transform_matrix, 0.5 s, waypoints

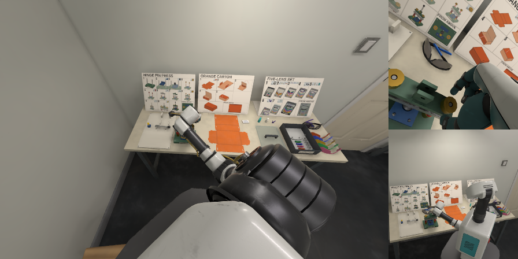R 469 -402 133, 0 1 -100, 63 -78 0, 23, tips 14 20 124, 16 73 125, 6 43 73, -10 41 63, -22 39 57. Base. Head -41 51. Camera 48 -54 763, 47 -42 -78, -66 -75 0
matrix: 0.776 0.631 0.004 0.469 0.631 -0.776 0.006 -0.402 0.007 -0.002 -1.000 0.133; gripper: 0.023; thumb: 0.014 0.020 0.124; index: 0.016 0.073 0.125; middle: 0.006 0.043 0.073; ring: -0.010 0.041 0.063; little: -0.022 0.039 0.057
base: 0.000 0.000 0.000
head: -0.723 0.888

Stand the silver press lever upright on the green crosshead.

matrix: 0.510 0.860 0.000 0.467 0.860 -0.510 -0.004 -0.403 -0.003 0.002 -1.000 0.166; gripper: 0.022; thumb: 0.015 0.021 0.125; index: 0.015 0.072 0.125; ring: -0.010 0.041 0.065; little: -0.022 0.039 0.059
